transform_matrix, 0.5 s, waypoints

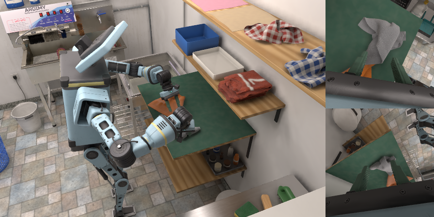R 419 -434 1102, 15 35 -92, -95 31 -4, 51. L 476 -124 1025, 15 -47 -87, -95 -30 0, 57. Base. Camera 69 -1358 2092, 20 75 -64, 95 -30 -5
right matrix: -0.268 -0.951 0.154 0.419 -0.886 0.306 0.348 -0.434 -0.378 -0.043 -0.925 1.102; gripper: 0.051
left matrix: 0.261 -0.954 0.147 0.476 -0.832 -0.299 -0.467 -0.124 0.490 -0.001 -0.872 1.025; gripper: 0.057
base: 0.000 0.000 0.000

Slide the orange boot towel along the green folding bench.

left matrix: 0.225 -0.972 0.073 0.440 -0.899 -0.236 -0.368 0.015 0.375 0.017 -0.927 1.041; gripper: 0.052
